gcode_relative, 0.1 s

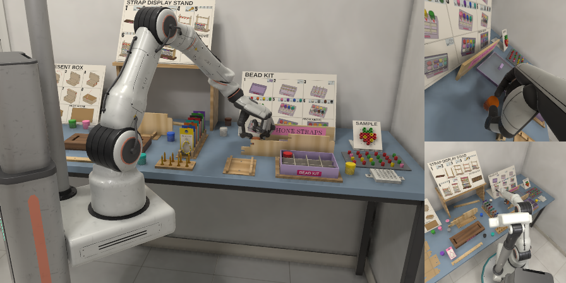R 697 144 43, 5 -2 -100, 79 -61 5, 13, tips 25 41 155, 25 89 156, 9 62 95, -14 58 85, -30 57 77. Base. Camera -269 -929 543, 54 77 -34, 82 -57 1

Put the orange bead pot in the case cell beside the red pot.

G91 G1 X-0.2 Y-3.0 Z15.4 A0.0 B0.0 C0.0 S0.0
